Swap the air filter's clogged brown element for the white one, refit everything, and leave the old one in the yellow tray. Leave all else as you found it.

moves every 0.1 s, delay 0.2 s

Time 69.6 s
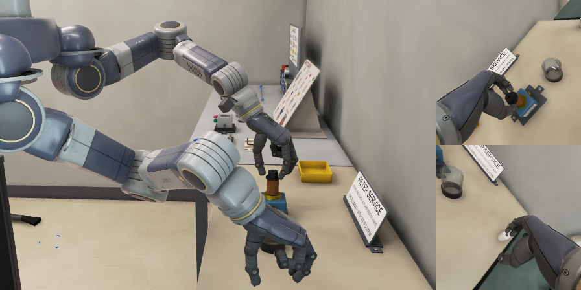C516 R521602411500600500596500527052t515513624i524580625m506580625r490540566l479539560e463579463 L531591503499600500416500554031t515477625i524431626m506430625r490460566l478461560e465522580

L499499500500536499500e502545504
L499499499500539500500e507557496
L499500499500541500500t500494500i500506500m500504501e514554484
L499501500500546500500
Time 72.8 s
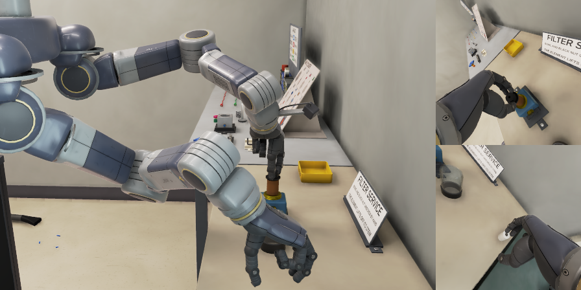C516 R521602411500600500596500527052t515513624i524580625m506580625r490540566l479539560e463579463 L531591503500600500458500409026t515473624i525434625m507431625r490457556l478458551e485523546

L499499500500556500500i499498500r500501504l501503505
L499499500500556500500i499499500r500500502l501502505e474499548
L499499500499555500500r500500502l500500503
L499499500499550500500l500500502e473505538
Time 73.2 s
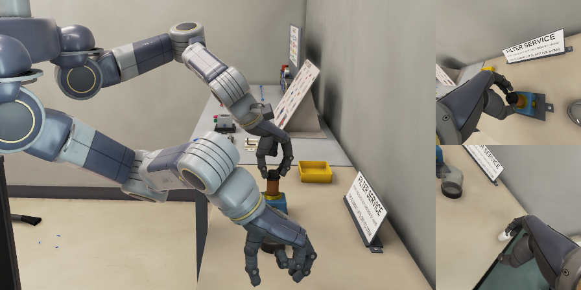C516 R521602411500600500596500527052t515513624i524580625m506580625r490540566l479539560e463579463 L531591503499600501405499469031t515476624i524431626m507430625r490459561l479461556e476520566

L499499500499544500500r500500502l500500502
L499499499499540499500r500500502
L500499499499538499500r500500502
L500499500500536499500r500500502e492520512
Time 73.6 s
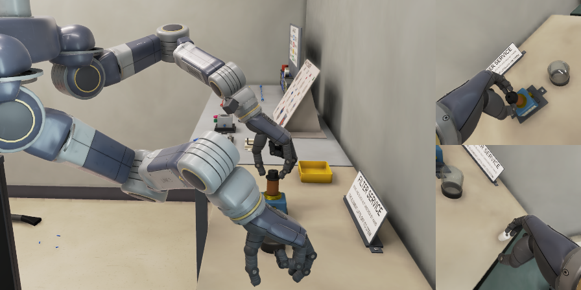C516 R521602411500600500596500527052t515513624i524580625m506580625r490540566l479539560e463579463 L530591503499600500407499537031t515476624i524430626m507430625r490459564l478461559e466524579

L500499500500535500500
L500499499500536500500r500501501e503539501
L499499499500538500500e507552494
L499500500500540500500t500496500i500505500m500505500e513549484
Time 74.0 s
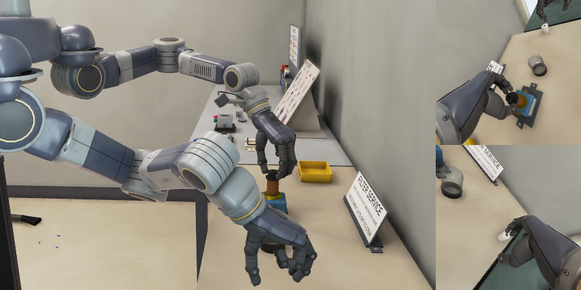C516 R521602411500600500596500527052t515513624i524580625m506580625r490540566l479539560e463578463 L531591503500600500438500579031t515476624i524430626m507430625r490459565l478461559e464535583

L499501500500545500500
L498500499500549499500t500496500i500506500m500506500
L498499498500541499500t500496500i500504500m500505500
L498499499501526500500m500501499
